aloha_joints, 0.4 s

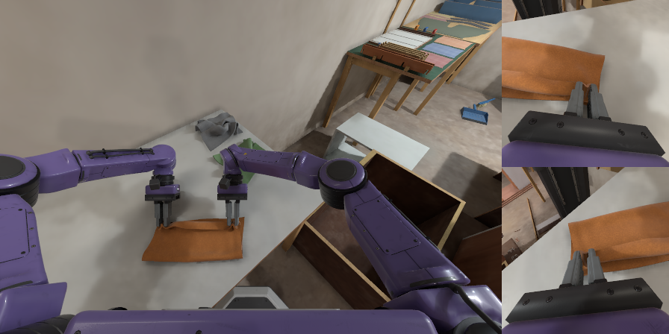R joints 82 -4 70 57 96 121 -166, 368 59 833, -78 0 -62, 0 100 0, 14. L joints 102 43 43 88 -8 -120 70, 366 288 833, -79 0 -62, 0 100 0, 14. Torso joints 718. Base. Head 0 52. Camera 126 0 1427, 62 0 -78, 0 -100 0
[1.782, 0.747, 0.759, 1.532, -0.134, -2.092, 1.216, 0.15, 1.426, -0.063, 1.218, 0.988, 1.676, 2.107, -2.896, 0.15, 0.718, 0.000, 0.000, 0.000, -0.001, 0.901]

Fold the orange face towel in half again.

[1.784, 0.750, 0.752, 1.516, -0.130, -2.105, 1.206, 0.32, 1.416, -0.006, 1.249, 1.036, 1.694, 2.056, -2.815, 0.32, 0.718, 0.000, 0.000, 0.001, 0.000, 0.901]
